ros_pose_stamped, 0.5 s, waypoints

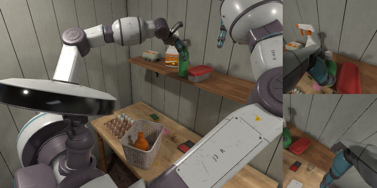R 765 -26 1633, 0 0 -100, 100 0 0, 119, tips 21 -14 152, 30 130 154, 6 130 155. L 853 279 1495, 34 -41 -85, -77 -64 0, 52, tips 21 -21 153, 29 -92 154, 5 -95 154. Camera -15 -409 1781, 54 71 -45, 79 -62 -3
right_pose: {position: {x: 0.7647, y: -0.0265, z: 1.6326}, orientation: {x: -0.707, y: -0.707, z: 0.000, w: 0.000}}
right_gripper: {position: 0.1190}
right_thumb: {thumb_x: 0.0213, thumb_y: -0.0136, thumb_z: 0.1519}
right_index: {index_x: 0.0300, index_y: 0.1296, index_z: 0.1536}
right_middle: {middle_x: 0.0057, middle_y: 0.1302, middle_z: 0.1545}
left_pose: {position: {x: 0.8532, y: 0.2790, z: 1.4950}, orientation: {x: 0.871, y: -0.407, z: 0.249, w: 0.118}}
left_gripper: {position: 0.0516}
left_thumb: {thumb_x: 0.0214, thumb_y: -0.0214, thumb_z: 0.1531}
left_index: {index_x: 0.0292, index_y: -0.0920, index_z: 0.1542}
left_middle: {middle_x: 0.0050, middle_y: -0.0947, middle_z: 0.1543}

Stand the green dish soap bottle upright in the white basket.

right_pose: {position: {x: 0.7635, y: -0.0264, z: 1.6328}, orientation: {x: -0.707, y: -0.707, z: 0.000, w: 0.000}}
left_pose: {position: {x: 0.7582, y: 0.3079, z: 1.5031}, orientation: {x: 0.870, y: -0.408, z: 0.250, w: 0.118}}
left_gripper: {position: 0.0371}
left_thumb: {thumb_x: 0.0235, thumb_y: -0.0512, thumb_z: 0.1460}
left_index: {index_x: 0.0290, index_y: -0.0713, index_z: 0.1493}
left_middle: {middle_x: 0.0056, middle_y: -0.0831, middle_z: 0.1512}
